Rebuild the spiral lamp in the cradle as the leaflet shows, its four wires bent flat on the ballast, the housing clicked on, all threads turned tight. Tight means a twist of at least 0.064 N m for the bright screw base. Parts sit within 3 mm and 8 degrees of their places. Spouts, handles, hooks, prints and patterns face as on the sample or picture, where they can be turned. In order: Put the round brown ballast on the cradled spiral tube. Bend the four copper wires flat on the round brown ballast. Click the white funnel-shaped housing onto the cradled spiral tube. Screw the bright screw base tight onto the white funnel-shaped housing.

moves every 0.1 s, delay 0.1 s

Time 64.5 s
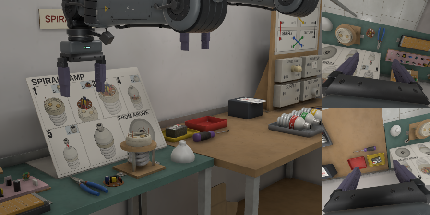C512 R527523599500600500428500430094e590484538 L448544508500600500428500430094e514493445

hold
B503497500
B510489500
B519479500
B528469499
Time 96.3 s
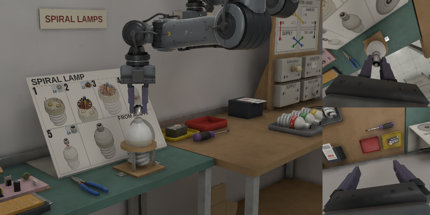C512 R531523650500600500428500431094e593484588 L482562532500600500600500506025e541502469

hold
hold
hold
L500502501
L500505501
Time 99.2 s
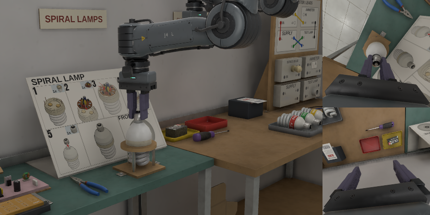C512 R531523650500600500428500431094e593484588 L482567533500600501415500552025e535502471

L500504497499558500500e490498495
L500504497500558501500e495499493
L500504497500558500500e496500494
L499504497499556500500e497500495
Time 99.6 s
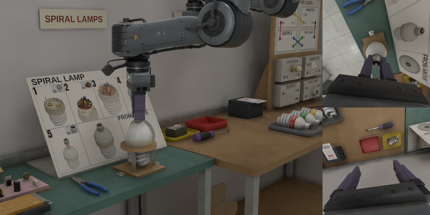C512 R531523650500600500428500431094e593484588 L482567533500600501485499599025e532501471

L500504498500546501500e496500494
L500504498500533501500e496500494
L500504498499518500500e496499495
L500504498500507500500e496499495
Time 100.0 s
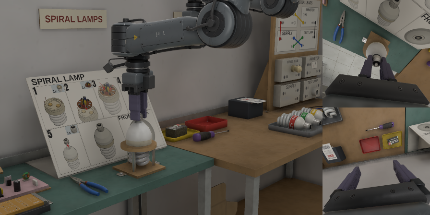C512 R531523650500600500428500431094e593484588 L482567533500600500551500586025e532501471

Le497500495
hold
hold
L500504498499499500511
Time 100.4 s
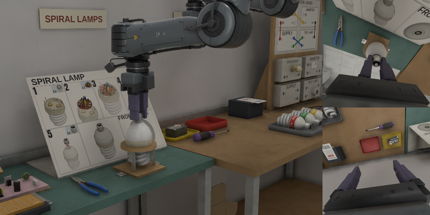C512 R531523650500600500428500431094e593484588 L482567533500600501556499583025e532501471

hold
hold
hold
hold
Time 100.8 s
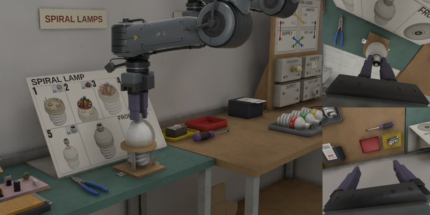C512 R531523650500600500428500431094e593484588 L482567533500600500555500583025e532501472

hold
L499500500500499500500
L500500500500489500500
L500499500500476501500
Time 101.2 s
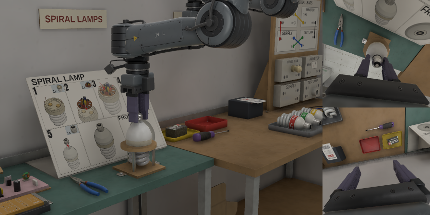C512 R531523650500600500428500431094e593484588 L482568532500600500555500584036e531501471

L500499500500462501500
L500499500500451500500
L500499501500447500500
L500500500500446500500
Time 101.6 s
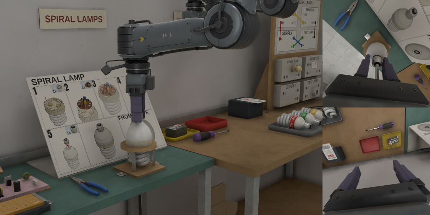C512 R531523650500600500428500431094e593484588 L482567532500600500504500600036e536502470

L500499500500447501500
L500499500500447501500
L500499500500446501500
L500500500500446500500
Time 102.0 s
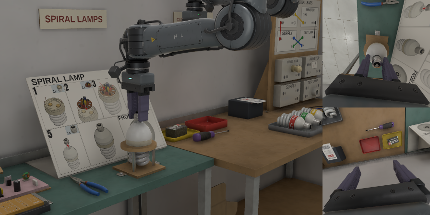C512 R531523650500600500428500431094e593484588 L482567532500600500430500571036e541502469

L500499500500446500500
L500499501500446500500
L500500500500446500500
L500500500500447500500
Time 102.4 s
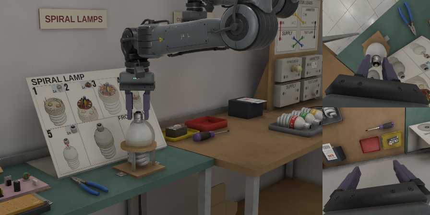C512 R531523650500600500428500431094e593484588 L482567533500600500400500496036e544502468

L500499500500446501500
L500499500500446501500
L500499499500447500500
L500499500500446500500
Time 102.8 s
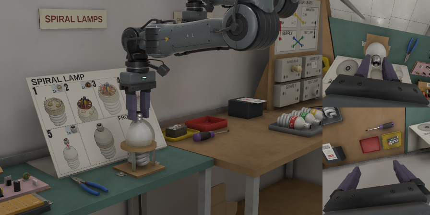C512 R531523650500600500428500431094e593484588 L482567532500600500435500424036e545502468

L500499501500446500500
L499500500500446500500
L499499500500446500500
L500499500500446500500
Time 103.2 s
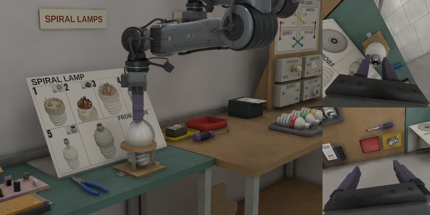C512 R531523650500600500428500431094e593484588 L482566532500600500512500401036e544502470

L500499500500446500500
L500500500500446500500
L499499500500446500500e492498517
L500499500499448499500
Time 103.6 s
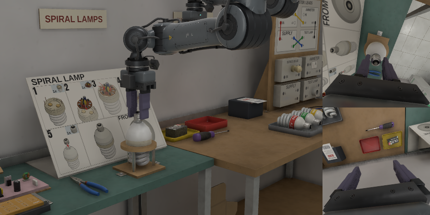C512 R531523650500600500428500431094e593484588 L482566533500600501581501442036e542502474

L500499501499458499500e495499507
L500500500500470500500
L501501498500484500500e501500498
L500500501
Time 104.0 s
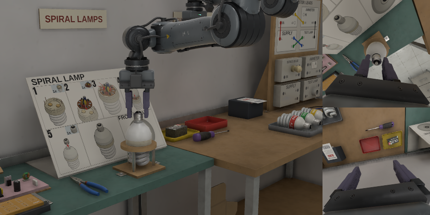C512 R531523650500600500428500431094e593484588 L482566532500600500600500502036e540501479

hold
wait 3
L500500500500500500481
hold
hold
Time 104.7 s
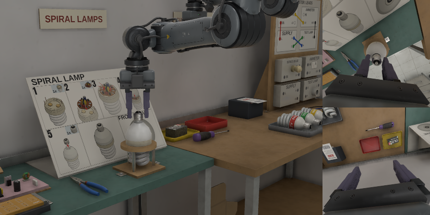C512 R531523650500600500428500431094e593484588 L482566533500600500600500506036e540502478

hold
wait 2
L500501500
L500502500
L501503499500505500500
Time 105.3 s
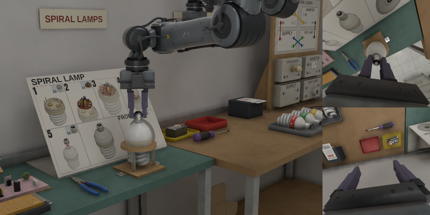C512 R531523650500600500428500431094e593484588 L482566533500600500600500506025e540502478

L501504499500514500500
L500504499500527500500
L500504499500542500500
L500504499500552500500
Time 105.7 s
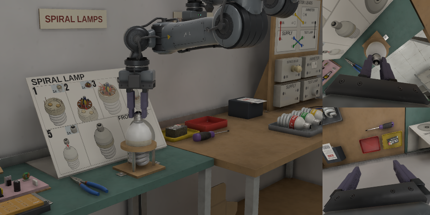C512 R531523650500600500428500431094e593484588 L481566533500600500597500476025e541502477

L500504499500555500500
L500504499500555500500
L501504499500555500500
L501504499500556501500
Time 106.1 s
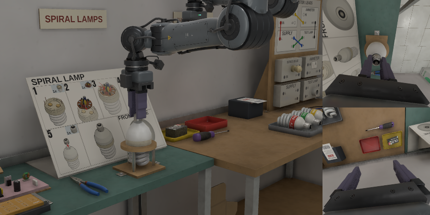C512 R531523650500600500428500431094e593484588 L481566533501600500549500413025e543502472

L501504499500556500500
L501504499499556500500
L501504499499555500500
L501504499500555500500
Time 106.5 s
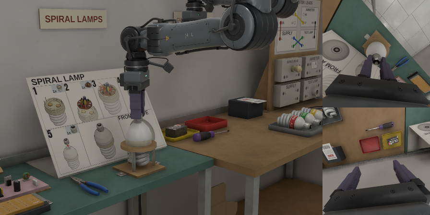C512 R530523650500600500428500431094e593484588 L481566533500600500468500405025e544502469

L501504499500556500500
L501504499500556500500
L501504499499555500500
L501504498499555500500
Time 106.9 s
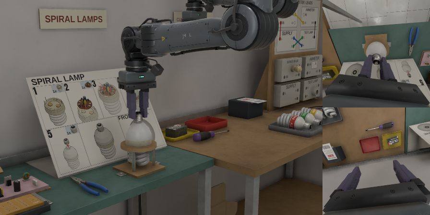C512 R531523650500600500428500431094e593484588 L481566533500600500409500459025e544502468

L501504498500556500500
L501504498500556500500
L501504498500556500500
L501504498500555500500
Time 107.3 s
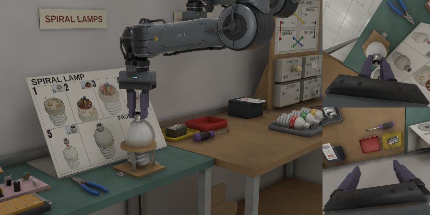C512 R531523650500600500428500431094e593484588 L482566533500600500408500540025e543502469

L501504497499555500500
L501504497499556500500
L501504497500556500500
L501504497500555500500
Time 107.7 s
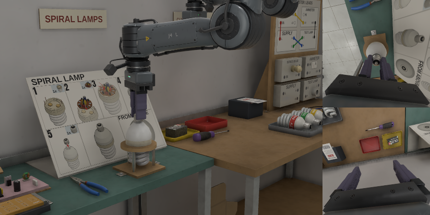C512 R530523650500600500428500431094e593484588 L482566533500600500468500595025e539502471

L500504497499555500500
L500504497499549500500e486498497
L500504497499539500500e495499496
L501504497500525500500e497500496
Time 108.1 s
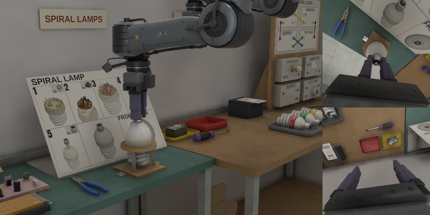C512 R530522650500600500428500431094e593484588 L482566533500600500542500591025e533501471

L501504498500511500500e497500497
L501504498e498499497
hold
hold
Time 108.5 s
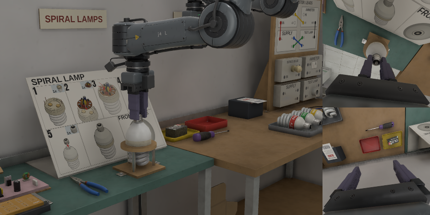C512 R530523650500600500428500431094e593484588 L482566533500600501556500583025e533502471

L501504498499500500511
hold
hold
hold
L499500499500500500500
